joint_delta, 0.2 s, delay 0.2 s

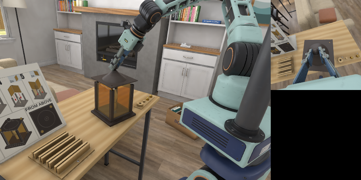R joints 42 48 93 130 90 -51 72, 466 237 1066, 50 25 -83, 47 -88 3, 24. Torso joints 403. Base. Camera -228 571 1277, 77 -51 -39, -52 -85 8

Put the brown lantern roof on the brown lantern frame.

R493502486504483506513476 B500500500
